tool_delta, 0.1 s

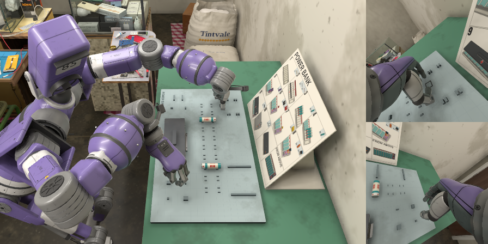R -32 795 625, 1 100 0, 76 -1 -65, 26, tips 15 27 124, 24 67 125, 6 67 126, -10 40 66. L 151 891 1063, 0 100 0, -6 0 -100, 16, tips 17 -25 107, 17 -69 107, 6 -43 75, -10 -40 66. Base. Camera 911, -1 68 73, 100 1 0

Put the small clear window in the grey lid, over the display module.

R475522497500500460501t500500500i500499500m500499500r500500500 L500500500500500500500t500500500i500500500m500500500r500500499 B500500500
